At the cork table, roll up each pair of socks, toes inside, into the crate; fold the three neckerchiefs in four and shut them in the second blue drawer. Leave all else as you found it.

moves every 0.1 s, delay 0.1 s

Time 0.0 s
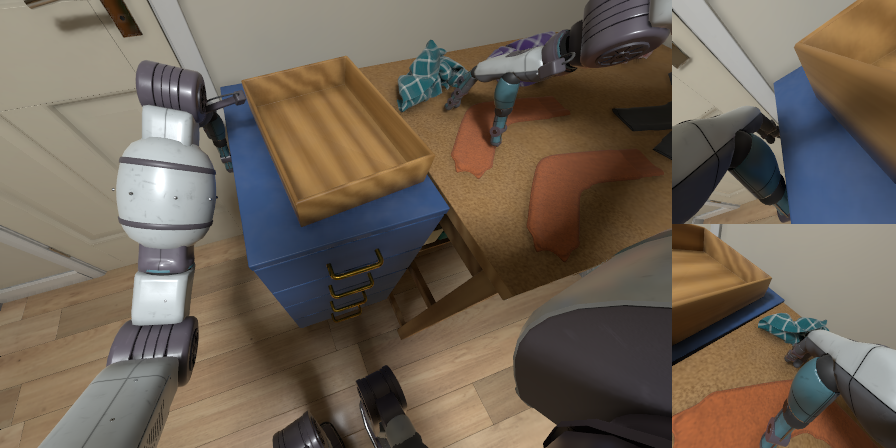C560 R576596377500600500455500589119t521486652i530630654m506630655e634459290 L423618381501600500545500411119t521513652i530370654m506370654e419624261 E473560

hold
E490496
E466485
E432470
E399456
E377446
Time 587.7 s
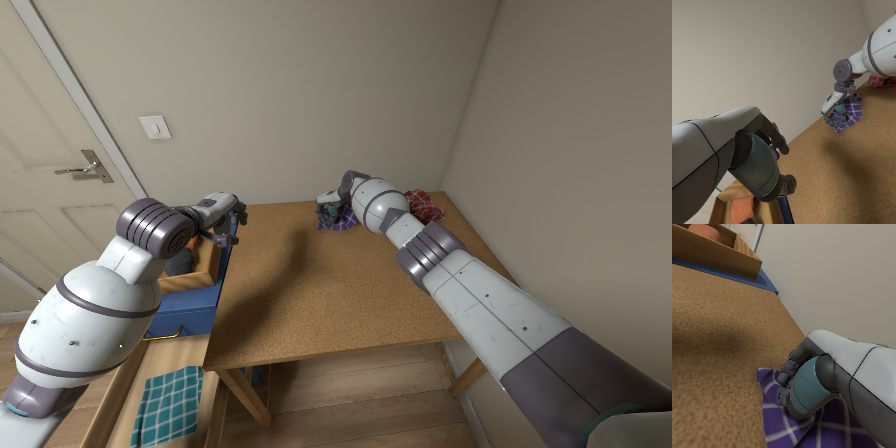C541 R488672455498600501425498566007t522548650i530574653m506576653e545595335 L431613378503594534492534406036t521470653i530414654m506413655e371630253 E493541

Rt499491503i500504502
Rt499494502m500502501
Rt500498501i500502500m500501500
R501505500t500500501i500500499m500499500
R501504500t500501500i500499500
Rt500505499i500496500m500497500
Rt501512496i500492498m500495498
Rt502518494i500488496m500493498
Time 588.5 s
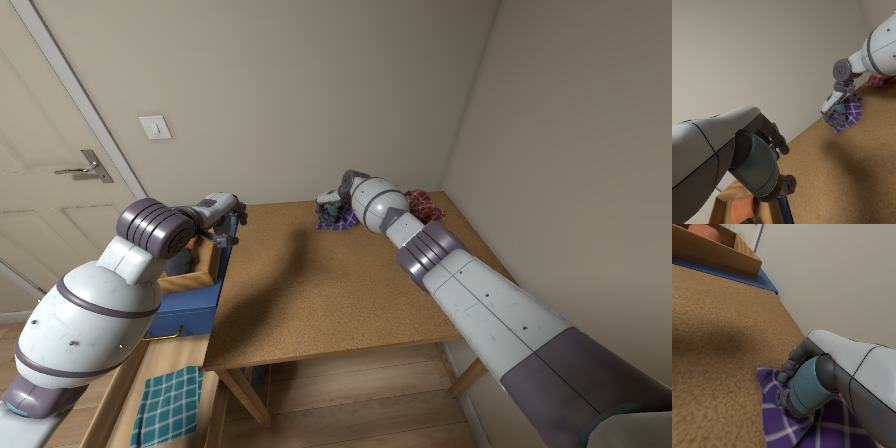C541 R488671455498600501425498566008t522547651i530575654m506576654e545595335 L431613378503594534492534406036t521470653i530414654m506413655e371630253 E493541

Rt502516494i500489496m500493498
hold
R501503499t501511496i499491497m501495499
Ri499491497
R501504500m501495498
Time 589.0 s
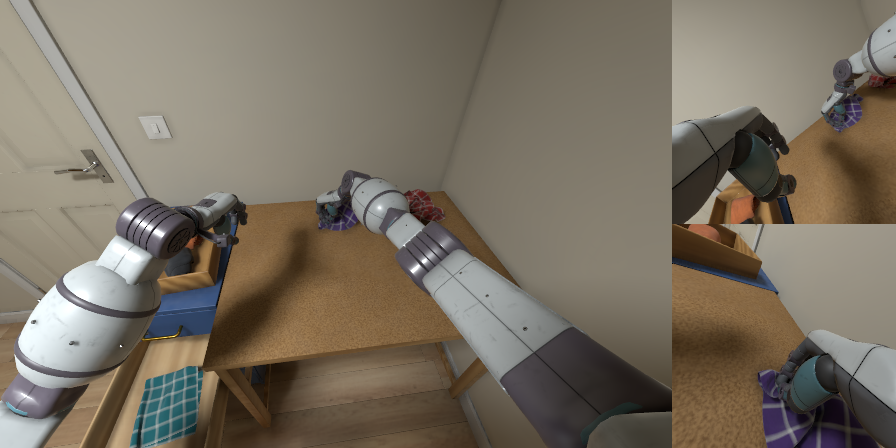C541 R488672455498600501425498566000t522557649i530570652m506571653e545596335 L431613378503594534492534406036t521470653i530414654m506413655e371629253 E493541

Rt501510496i500491497
Ri500490497
Rt502512495m500495498
R501505499i499489496
Rm500495498
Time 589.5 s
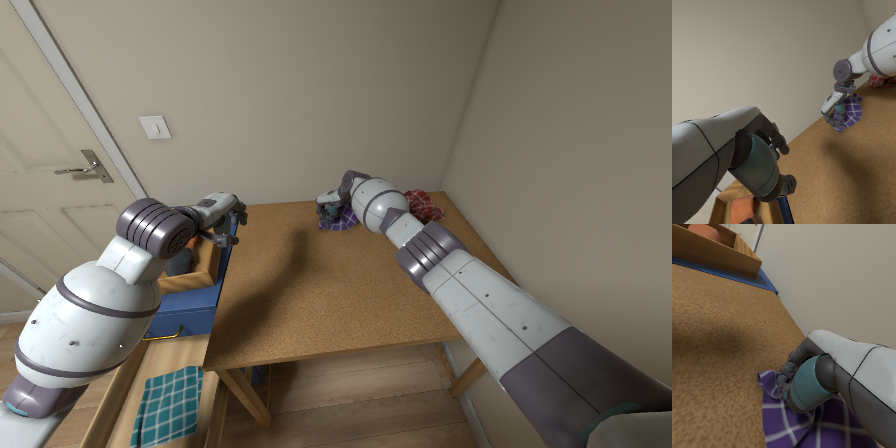C541 R488672455498600501425498566000t522557649i530569653m506570653e545595335 L431613378503594534492534406036t521470653i530414654m506413655e371630253 E493541

Rt502513495
R501504500
Rm500494498
Ri500489496
hold
Rt502514494
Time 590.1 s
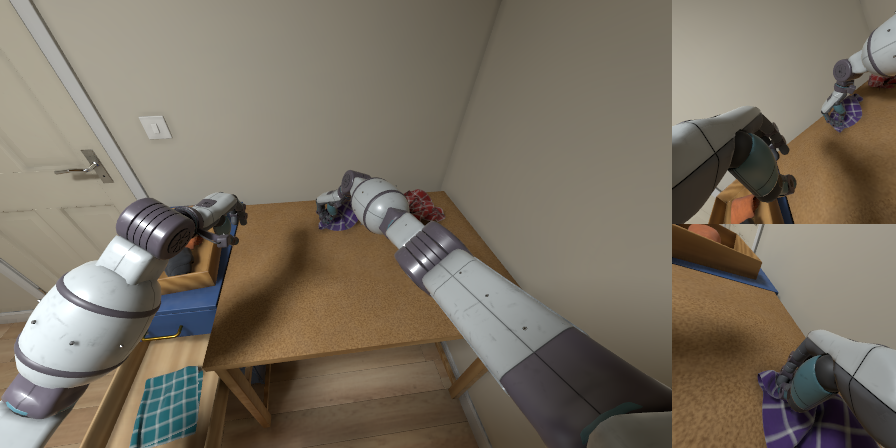C541 R488672455498600501424498566000t522557650i530569653m506569653e545595335 L431613378503594534492534406036t521470653i530414654m506413655e371630253 E493541

Ri499488496
hold
R501504499
R501501499m501494498
R501496500i500488495
R501490500
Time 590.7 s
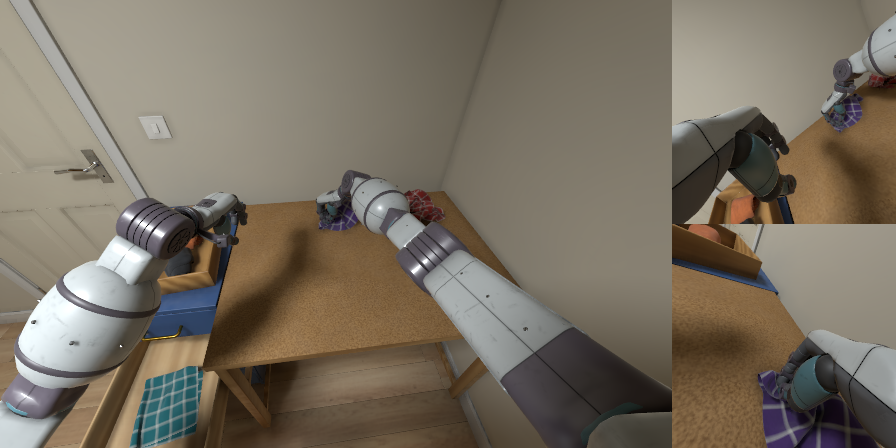C541 R489671454498600501425498566000t522556650i529569653m506569653e546596335 L431613378503594534492534406036t521470653i530414654m506413655e371629253 E493541

R500484500
R500483499
R499483499
R499484499
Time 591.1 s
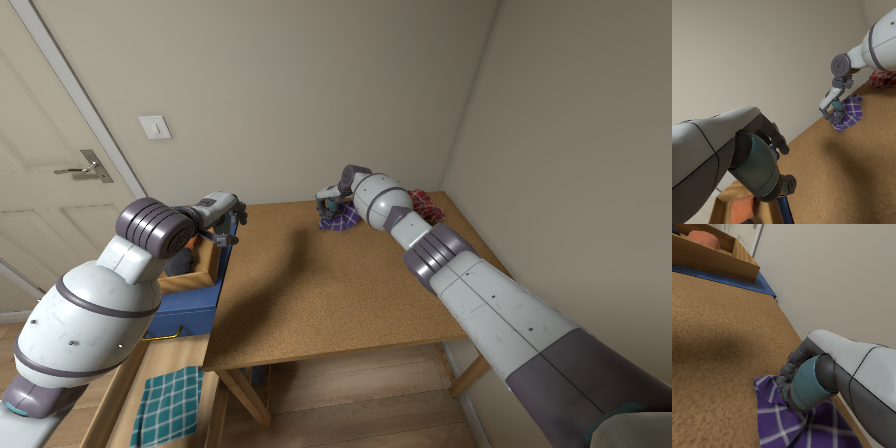C541 R489665454498600501425498566000t522556650i530568653m506569653e549596335 L431613378503594534492534406036t521470653i530414654m506413655e371629253 E493541

R498484498
R498484498
R498485497
R499488498
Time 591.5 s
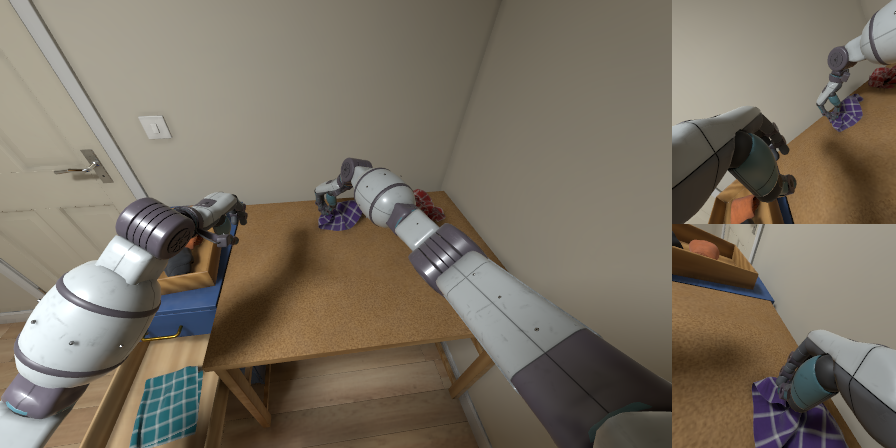C541 R488659454499600501425498566000t522556650i530568653m506569653e553596334 L431613378503594534492534406036t521470653i530414654m506413655e371629252 E493541

R499492498
R499496499
hold
R500500500
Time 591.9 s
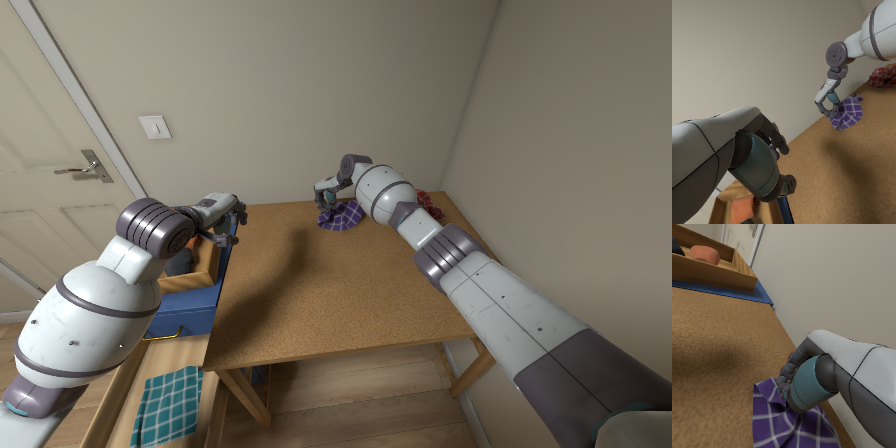C541 R488656453498600501425498566000t522556650i530568653m506569653e554596334 L431613378503594534492534406036t521470653i530414654m506413655e371629253 E493541

hold
hold
hold
R501492499502500501500
R502483499503501502500
